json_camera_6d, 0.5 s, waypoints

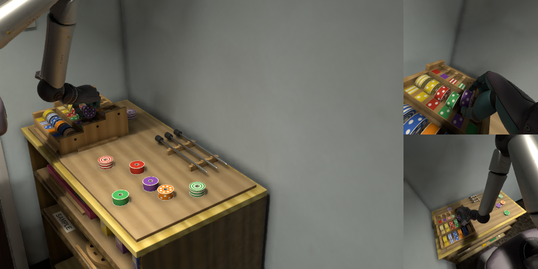R -389 -90 1608, -5 57 82, 66 -59 46, 27, tips 15 17 125, 15 73 125, 7 44 66, -10 42 59, -22 41 53. Base. Camera 784, 0 -89 -46
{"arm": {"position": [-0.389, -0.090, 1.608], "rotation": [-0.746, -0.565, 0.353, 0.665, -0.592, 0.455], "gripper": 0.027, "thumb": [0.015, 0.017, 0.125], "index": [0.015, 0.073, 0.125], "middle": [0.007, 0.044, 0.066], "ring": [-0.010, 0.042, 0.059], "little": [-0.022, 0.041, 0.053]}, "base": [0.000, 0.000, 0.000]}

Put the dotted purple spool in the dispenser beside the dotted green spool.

{"arm": {"position": [-0.391, -0.082, 1.616], "rotation": [-0.746, -0.565, 0.353, 0.664, -0.593, 0.456], "gripper": 0.012, "thumb": [0.015, 0.022, 0.123], "index": [0.016, 0.067, 0.125], "middle": [0.007, 0.044, 0.066], "ring": [-0.010, 0.042, 0.059], "little": [-0.021, 0.040, 0.054]}, "base": [0.000, 0.000, 0.000]}
